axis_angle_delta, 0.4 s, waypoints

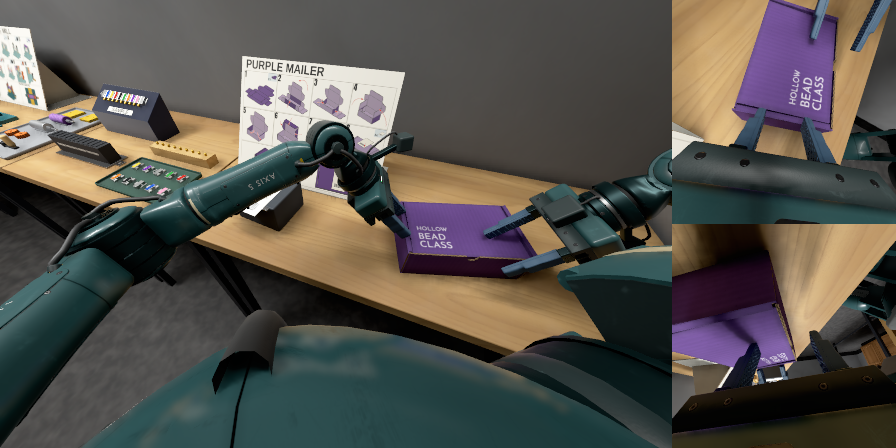R 243 -362 83, 22 60 -77, -94 34 0, 69. L 359 -229 80, -22 -62 -75, -94 33 0, 50. Base. Head -16 48. Camera 104 -20 400, 65 -19 -74, -28 -96 0

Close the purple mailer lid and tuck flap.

right position: 0.2 -0.4 0.9; rotation: -0.06 0.99 -0.11 0.4; gripper: 7.0
left position: -0.1 0.2 -0.2; rotation: 0.88 -0.47 0.11 1.5; gripper: 5.0
base: 0.0 0.0 0.0
